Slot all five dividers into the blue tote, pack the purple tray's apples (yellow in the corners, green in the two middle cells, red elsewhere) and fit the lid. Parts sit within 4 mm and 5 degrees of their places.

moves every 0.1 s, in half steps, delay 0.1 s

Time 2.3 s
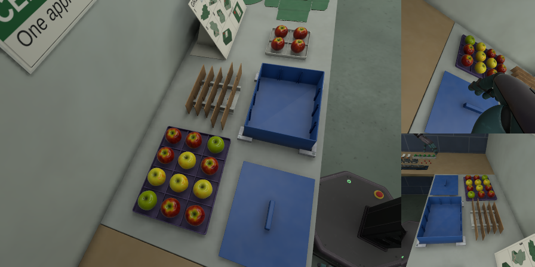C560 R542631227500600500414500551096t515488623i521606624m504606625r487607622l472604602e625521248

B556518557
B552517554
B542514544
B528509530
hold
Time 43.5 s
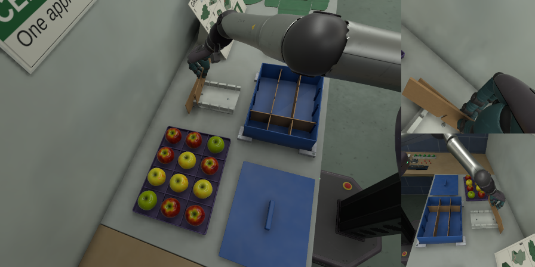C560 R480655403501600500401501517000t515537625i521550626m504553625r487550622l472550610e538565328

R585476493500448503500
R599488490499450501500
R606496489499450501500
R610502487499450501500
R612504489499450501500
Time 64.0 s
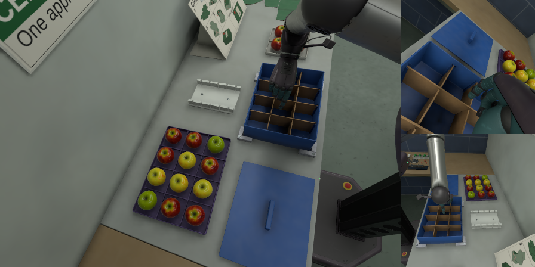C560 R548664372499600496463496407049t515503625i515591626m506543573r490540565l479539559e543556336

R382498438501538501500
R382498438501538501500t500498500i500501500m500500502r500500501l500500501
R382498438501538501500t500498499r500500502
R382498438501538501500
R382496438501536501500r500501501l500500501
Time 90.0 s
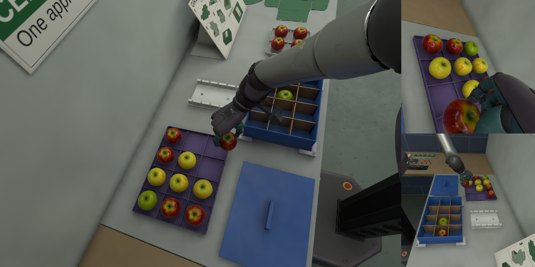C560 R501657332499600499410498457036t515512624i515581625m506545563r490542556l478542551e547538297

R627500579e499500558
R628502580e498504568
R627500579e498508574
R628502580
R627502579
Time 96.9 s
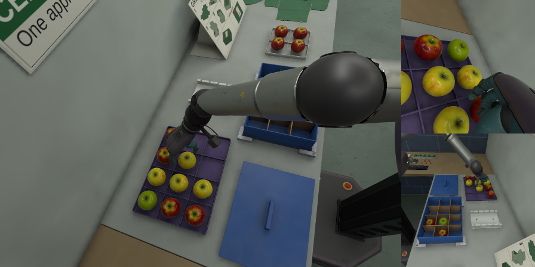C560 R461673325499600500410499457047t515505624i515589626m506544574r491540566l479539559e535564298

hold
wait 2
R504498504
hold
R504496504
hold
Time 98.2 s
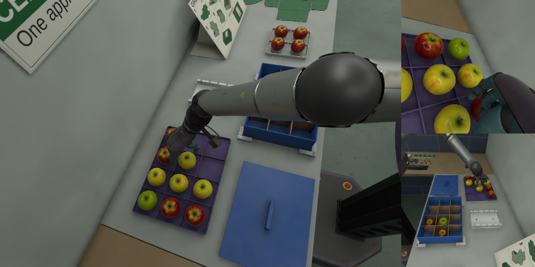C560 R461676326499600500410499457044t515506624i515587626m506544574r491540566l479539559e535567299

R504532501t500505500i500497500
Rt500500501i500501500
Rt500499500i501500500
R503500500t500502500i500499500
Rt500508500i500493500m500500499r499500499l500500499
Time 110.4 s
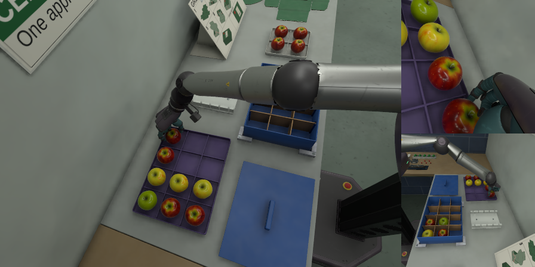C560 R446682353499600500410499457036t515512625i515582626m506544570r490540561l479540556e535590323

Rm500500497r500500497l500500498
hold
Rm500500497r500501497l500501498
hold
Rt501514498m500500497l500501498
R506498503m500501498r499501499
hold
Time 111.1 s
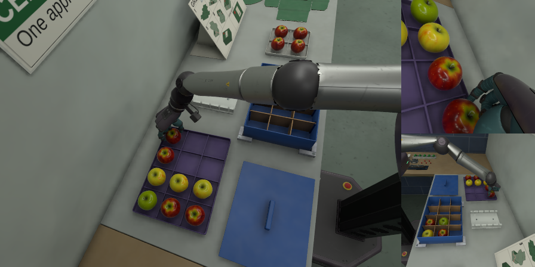C560 R446682353499600500410499457036t515512625i515582626m506544565r491541557l479541552e535590323

hold
Rt501513499r500501499l500501499
hold
hold
R503474500
R504448501
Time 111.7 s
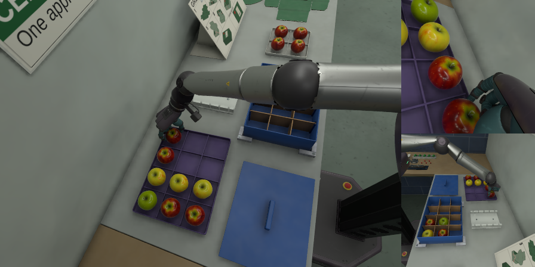C560 R447681353499600500410499457037t515512624i515582626m506545563r490543556l478542551e535589323

R510412504
R523390508
R550386521
R581400534
R611432547
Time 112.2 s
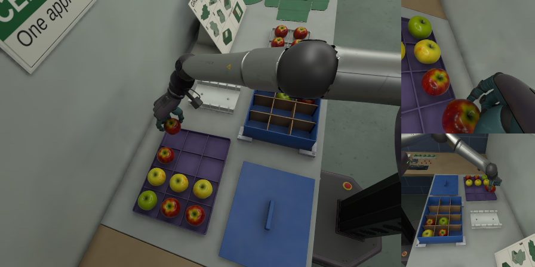C560 R453662356498600500410499457037t515511624i515582626m506545563r490543556l478542551e535570318

R628462555
R637484558
R639496560
R639500560
R638500559
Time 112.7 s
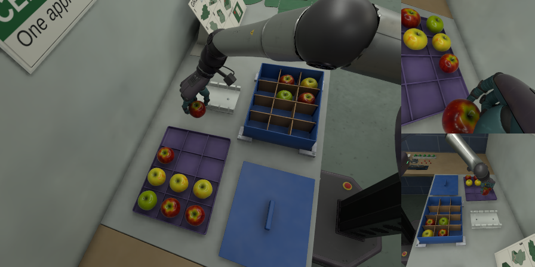C560 R479657367498600500410498457037t515511624i515582626m506545563r490543556l478542551e539555320

R638500559
R638500559e519480541
R638502559500502500500e519486544
R638502559
R638502559
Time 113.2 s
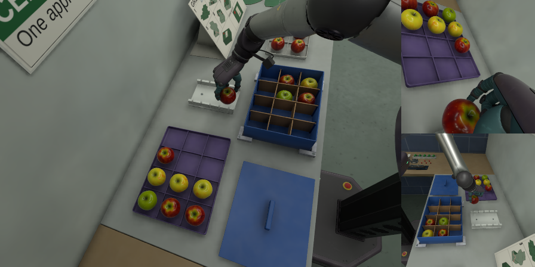C560 R507658380498600500409498458037t515511624i515582626m506545563r490543556l478542551e543550329

R638500559
R638500559
R634500555
R614500547
R588500536
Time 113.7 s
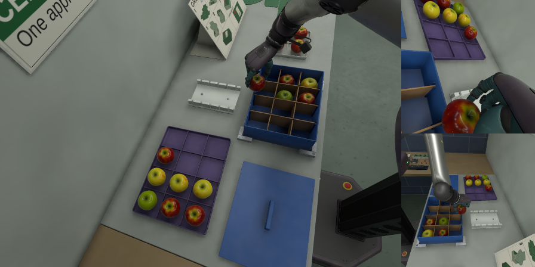C560 R534658392498600500409498458037t515511624i515582626m506545563r490543556l478542551e549549342

R553500521
hold
hold
hold
hold
hold
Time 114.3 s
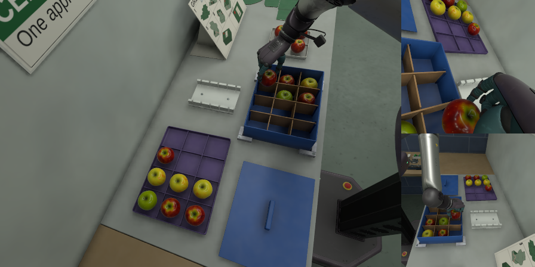C560 R540658394498600499409498458037t515511624i515582626m506545563r490543556l478542551e551550345

hold
hold
R500498497
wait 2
R504530499
R506560500500498500500
R506588500
R504590499
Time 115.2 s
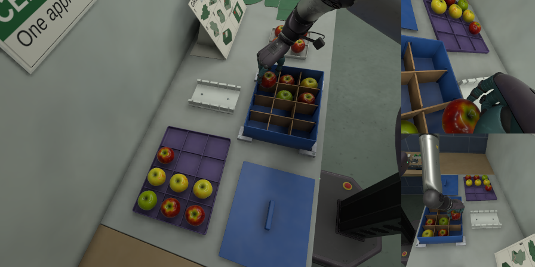C560 R541664394498600499410498457037t515511624i515582626m506545563r490543556l478542551e550555348

R503576497500500500500
R503554497t501510499i501490499
R501528499t500503500i500497500
Rt500499500i500501500
Rt500498500i500502500
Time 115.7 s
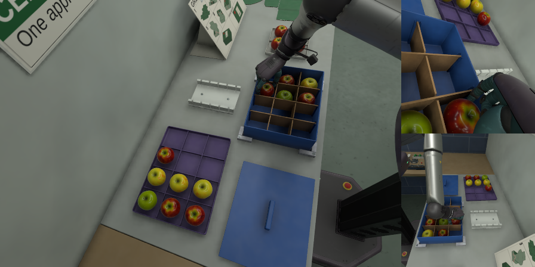C560 R541677394499600499410498457038t515511624i515582626m506545563r490543556l478542551e549563351

Ri500502500
Rt500499500
hold
Ri500502500
hold
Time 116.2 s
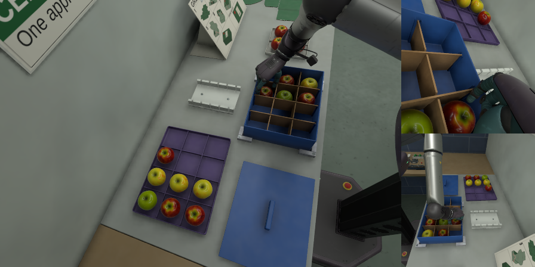C560 R541677394498600499410498457040t515509624i515583626m506545563r490543556l478542551e549563351

R501486499
R501462499i500502500e497480486
R493436487t500496500i500506500m500499504r500500503l500499503
R477420464i500504500m500499507r500499504
R454426433m500499507r500497504l501498506
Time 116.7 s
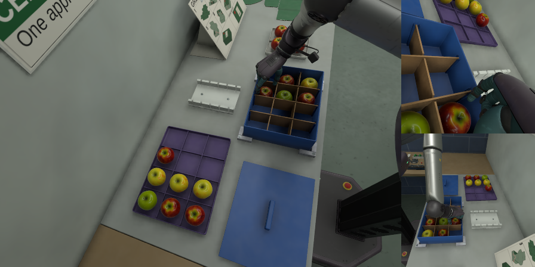C560 R541672394498600499410498457042t515508624i515586626m506544564r490542557l478542551e549560349

R437448405m500500506r500498505l500499503
R425474388m500500504r500500504l500500503
R421492381m500500503r500500504l500500502
R418498381r500500502
R419500379r500500502e483478405
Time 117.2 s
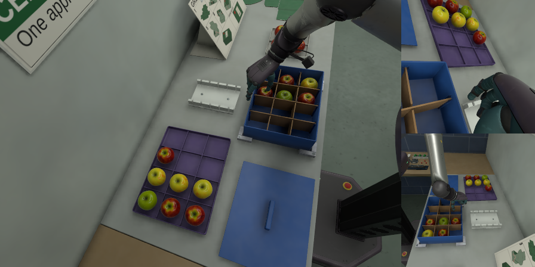C560 R528663376498600499410498457046t515505624i515589626m506543573r490540564l478540557e546548332

R418500378l501500501e487480404
R418500378e492482408
R416500379e496484412
R418498381l500499501e499486415
R419500379e502490418
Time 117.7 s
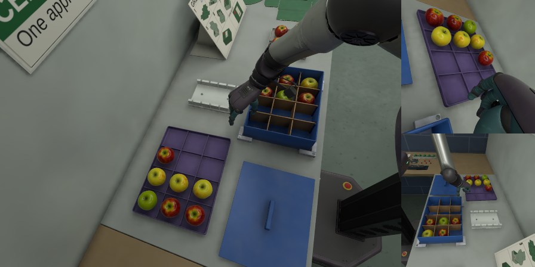C560 R511663351499600499410499457046t515505624i515589626m506543574r490540566l479540559e543543313

R418498381e505492421
R419500379e505496424
R418500381e505500429
R419500379e505504432
R418500381e505508435
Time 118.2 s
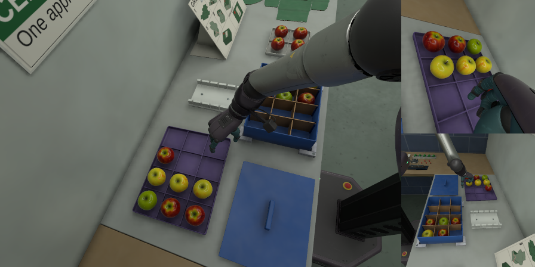C560 R492663324499600499410499457046t515505624i515589626m506543574r490540566l478539560e545542294

R421508384e502518441
R424522389e494532446
R438538406
R460550438
R480548466
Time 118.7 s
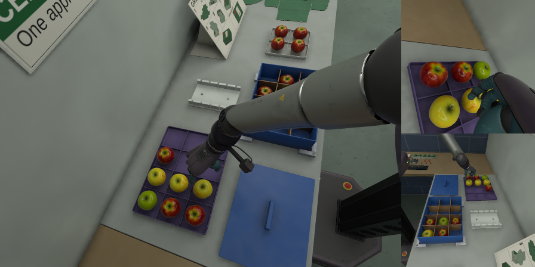C560 R477667301499600500410499457046t515505624i515589626m506543574r490540566l478539560e543548284

hold
hold
hold
R503500503
hold
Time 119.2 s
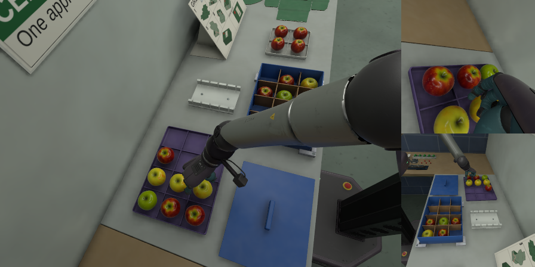C560 R475673299499600500410499457046t515505624i515589626m506543574r490540566l478539560e542551283

R503502503
R503516503
R503534503t500503500i500497500
R503546503
R503546503
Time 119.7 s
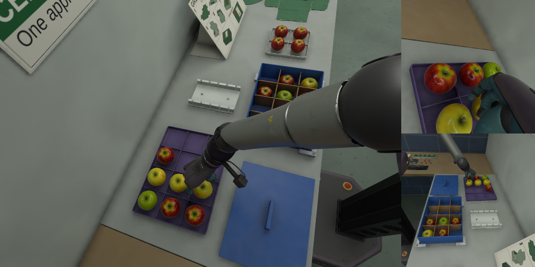C560 R475676299499600499410499457044t515506624i515587626m506543574r490540566l478539560e541553284

R504532501t500504500i500498500
Rt500501500i500499500
Rt500504500i500497500
Rt500504500
Ri500497500
Ri500498500
Rt500507500i500493500m500500498r500500498l500501498
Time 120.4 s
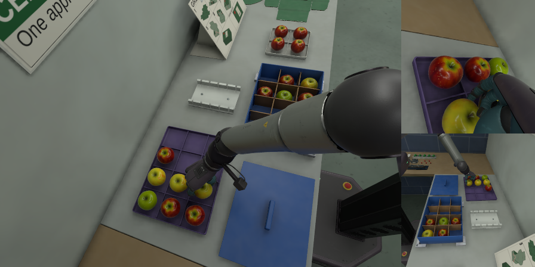C560 R475681299499600499410499457039t515510624i515585626m506543574r490540566l478539560e539558284

Rt501512499i501488499m500500497r500500497l501500497
Rm500500497l501501497
Rt501513499i501487499m500500497r500500497l501501497
Rt500513499i501487499m500500497r500500497
Rm500500497l500500498
Rm500500497r500500497l500500498
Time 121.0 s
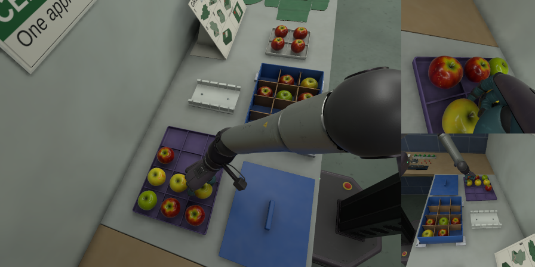C560 R475681299499600500410499457037t515512624i515583626m506544568r490540561l479540555e539558284

hold
Rm500500497r500501497l500501498
hold
Rt501513499m500500497l500501498
Rm500501498r499501499
R503498503
hold
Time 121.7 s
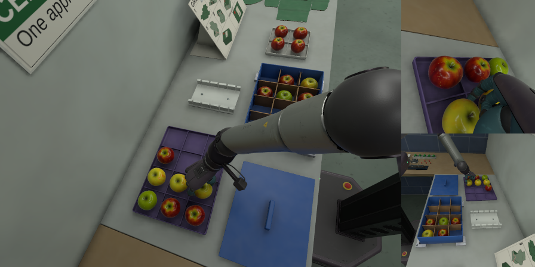C560 R475681299499600500410499457037t515512625i515583626m506544563r490542557l478542551e539558284

Rr500501499
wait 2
R503476503
R503450503e515464493
R507412507
R517390517
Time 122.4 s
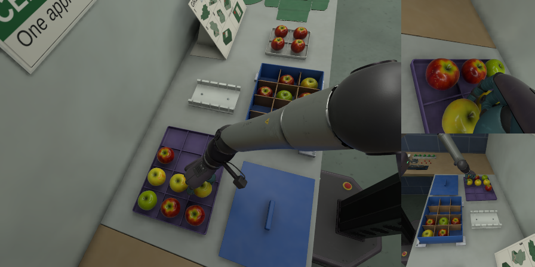C560 R475677299499600499410498457037t515512625i515583626m506544563r490542556l478542551e540556284

R539388541
R562402566
R582436591e527440535
R593464602e516460544
R599486608e505480549
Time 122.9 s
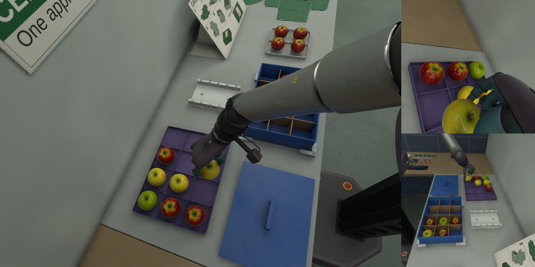C560 R487658313498600500410498457037t515512625i515583626m506544563r490542556l478542551e548537289

R600496609e499488558
R602500610e495496562
R602500610e494500567
R602500610
R602502610
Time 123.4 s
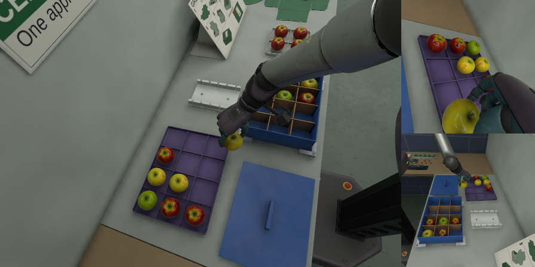C560 R505658333498600499410498457037t515512625i515583626m506544563r490542556l478542551e548536299

R602502610
R598502606
R585502591
R565502568e496516552
R540500542
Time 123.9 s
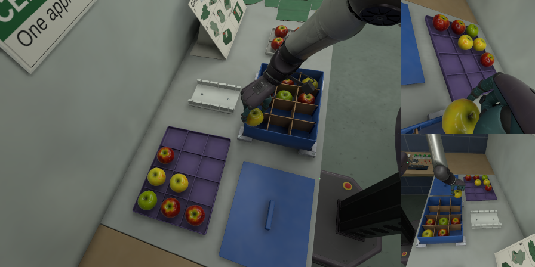C560 R524658354498600499410498457037t515512625i515583626m506544563r490542556l478542551e547537315

hold
hold
hold
hold
R503520500
R504544499
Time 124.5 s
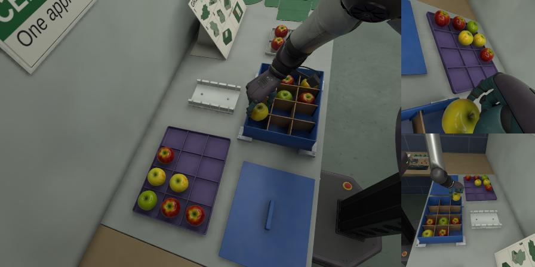C560 R527658358499600499410498457037t515512625i515583626m506544563r490542556l478542551e547539319

R504570499
R504580499
R503576500
R503564500
R503548500
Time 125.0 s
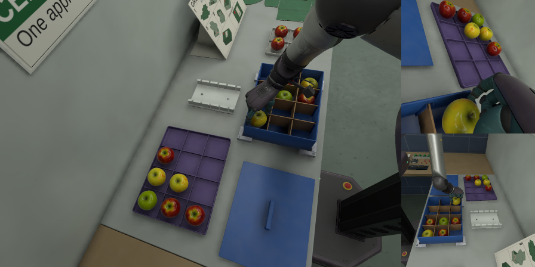C560 R527671357499600499410499457037t515512625i515583626m506544563r490542556l478542551e543548324

R503534500t501510499i501490499
Rt500503500i500497500
Rt500499500i500501500
Rt500498500i500502500
R501498499
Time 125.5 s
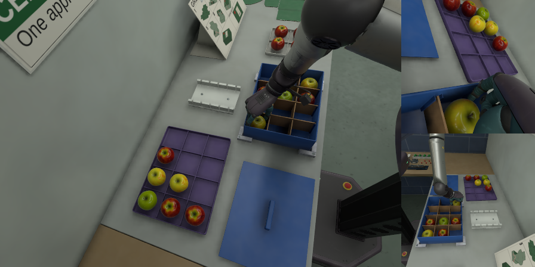C560 R527678358499600499410498457039t515511625i515584626m506544563r490542556l478542551e541554326

hold
Rt500499500
Ri500502500
hold
hold
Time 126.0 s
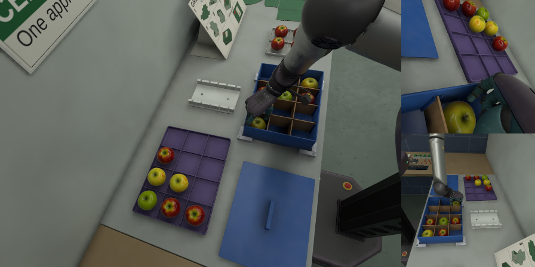C560 R527678357499600499410498457040t516510625i515585626m506544563r490542556l478542551e541554326

Rt499499500i500502500
hold
R501500499
hold
Rt499498500
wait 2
R503474500i501501500e503484486
R499448499t499495500i501505500
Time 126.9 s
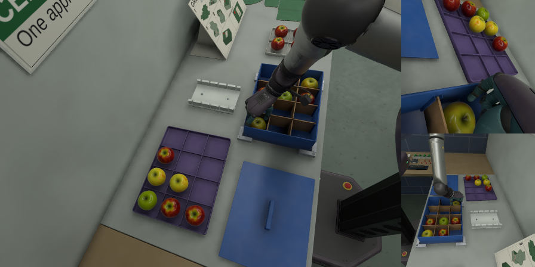C560 R527678357499600499410498457041t515509625i515586626m506544563r490542556l478542551e541554326

R479420493t499494500
R455412486t500497500i500505500
R416428477m500500501r500500501
R385454469i499504499l500500501
R368480464i499498500m500499505r500500503l500500503
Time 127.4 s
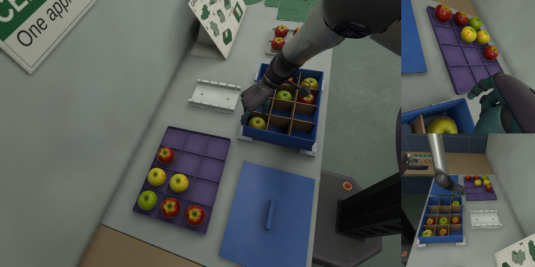C560 R519664355499600499410498457048t515505625i516591626m506544564r490542557l478542551e544543317

R362494461m500500506r500499504l500499503
R361498459m500500506r500497505l501498505e481530459
R361500459i500499500m500500506r500498504l500499503e478538462
R361500459r500498503l500500503
R361500459r500500502l500500502
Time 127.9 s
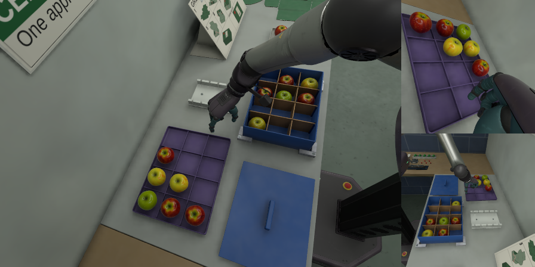C560 R490663347499600499410499457046t515505625i515588626m506544572r490540563l478540556e541548308

R362498461m500500501r500500502
R361498459m500500501
R362500461r500500502l501500501
R362502461r500501501
R368516464l500499501
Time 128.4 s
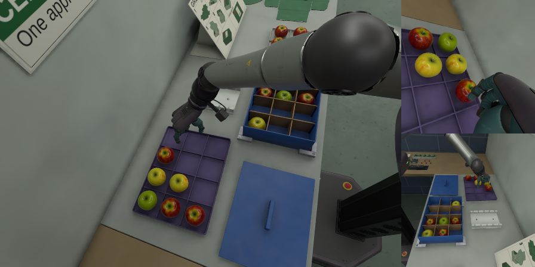C560 R461663338499600499410499457046t515505625i515588626m506544574r490540565l479540559e536561305

R378530465l500499501
R413548474
R447554485
R480542495
hold
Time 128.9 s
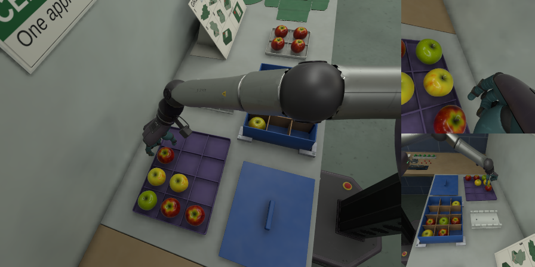C560 R441671332499600500410499457046t515505625i515588626m506544574r490540566l479539560e533580309

hold
hold
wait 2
R503498503
R504498504
hold
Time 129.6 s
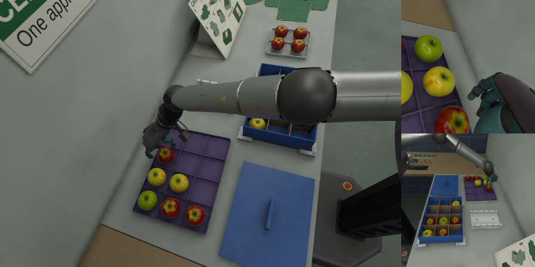C560 R440673332499600499410499457046t515505625i515588626m506544574r490540566l479539560e533580309

R504498504
hold
hold
R503516503
R504534504t500503500i500497500
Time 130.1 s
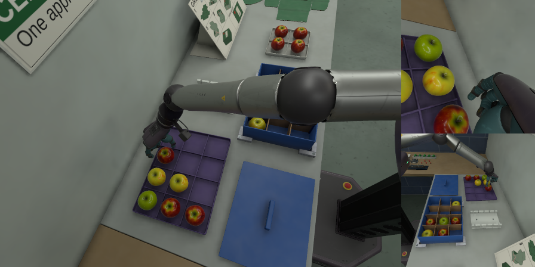C560 R440673333499600500410499457046t515505625i515588626m506544574r490540566l479539560e533581309

R504548504
R503546503
R504532501t500503500i500497500m500500499l500500499
Rt500501500i500500499m500499500l501500500
Rt500503500i500497500m500500499
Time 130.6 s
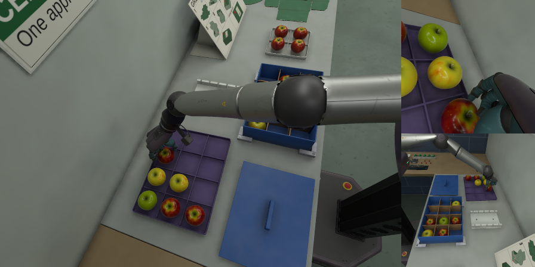C560 R440681333499600499410499457041t515508625i515585626m506544574r490540566l479539559e533587311

Rt501508500i501492500m500500497r500500497l500501498
Rt501513499i501486499m500500497l500500497
Rm500500497r500500497
Rt500513499i500487499m500500497r500500497l501501498
Rt500514499i501487499m500500497r500500497l501501498
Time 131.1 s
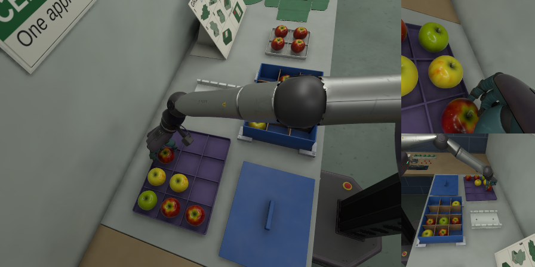C560 R441681333499600499410499457038t515510625i515582625m506543570r490540563l479539557e533587312

Rm500500497l501501498
Rm500500497r500500497l500500498
hold
Rt501513499m500500497r500501497l500500498
R501486501
R501464501
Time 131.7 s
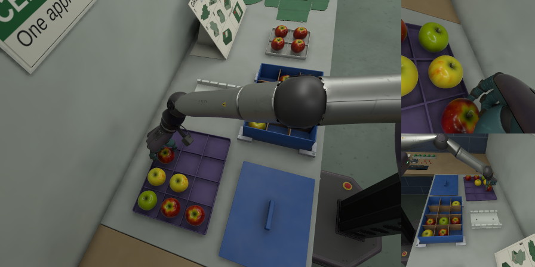C560 R441681333499600500410499457037t515510625i515582625m506544565r490541558l479540553e533587312

R506432503m500501498r499501499l500501499
R514400505
R536386515
R567390529m500501500r500501499l500501499
R598416543
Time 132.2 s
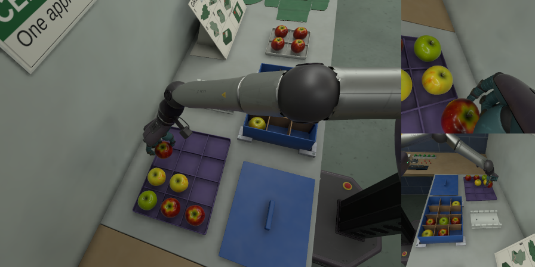C560 R443666334498600500410498457038t515510625i515582625m506545563r490542557l478541552e534570307

R619448552
R632474559
R637492563
R638498565
R638502562
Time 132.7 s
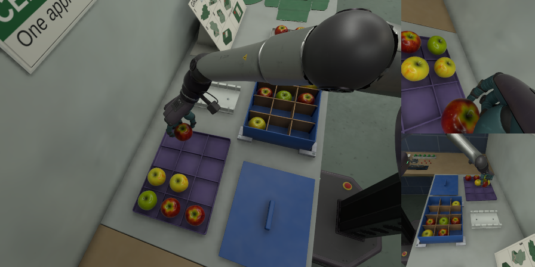C560 R467657345498600500410498457038t515510625i515582625m506545563r490543556l478542551e539552309

R638502562
R638502562
R638500562
R638500562
R638500562
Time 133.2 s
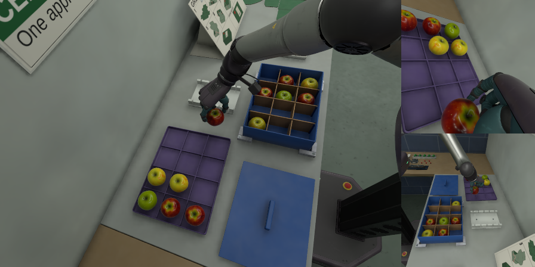C560 R492658357498600500410498457038t515510625i515582625m506545563r490543556l478542551e543545315

R635500562
R635502562e516496555
R634502560e516500558
R624500554e516504555
R602500544
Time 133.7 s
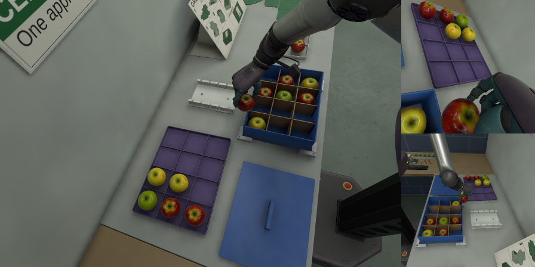C560 R522658371498600500410498457038t515510625i515582625m506545563r490543556l478542551e547542328

R571500530
hold
hold
R506498500
R503498500
